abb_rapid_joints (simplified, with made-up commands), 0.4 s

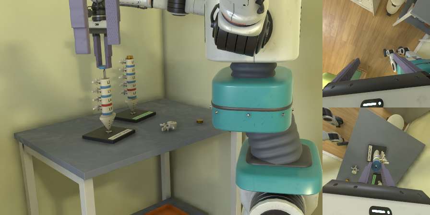R joints 100 32 -95 38 -85 97 -68, 617 -375 1046, 0 0 -100, 96 -27 0, 34. L joints 13 124 16 113 133 -101 28, 293 369 1210, 0 0 -100, 0 -100 0, 128. Torso joints 395. Base. Camera -28 1084 1287, 27 -93 -26, -96 -27 -4
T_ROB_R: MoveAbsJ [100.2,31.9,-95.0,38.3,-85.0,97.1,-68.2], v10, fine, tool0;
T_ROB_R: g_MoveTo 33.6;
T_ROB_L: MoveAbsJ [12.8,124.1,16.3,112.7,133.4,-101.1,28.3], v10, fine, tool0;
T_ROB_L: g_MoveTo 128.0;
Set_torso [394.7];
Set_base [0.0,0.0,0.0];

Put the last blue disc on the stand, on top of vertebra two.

T_ROB_R: MoveAbsJ [99.3,32.4,-95.0,39.3,-85.0,96.1,-67.8], v30, fine, tool0;
T_ROB_R: g_MoveTo 0.0;
